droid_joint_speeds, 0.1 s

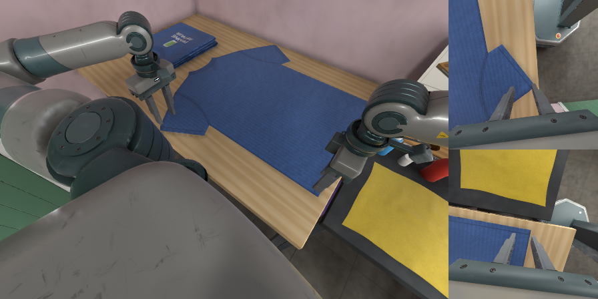R joints 100 6 -102 114 -85 76 2, 438 72 51, 0 0 -100, -97 -25 0, 41. L joints 101 120 -98 140 88 -95 -55, 217 543 53, 0 0 -100, -97 -25 0, 46. Torso joints 606. Base. Head 53 56. Camera 96 59 520, 34 45 -83, 79 -61 0

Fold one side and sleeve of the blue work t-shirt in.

[0.00, 0.00, 0.00, 0.00, 0.00, 0.00, 0.00, 0.68, -0.01, 0.00, 0.01, 0.00, 0.00, 0.01, 0.00, 0.64, 0.000, 0.000, 0.000, 0.00, 0.00, 0.00]
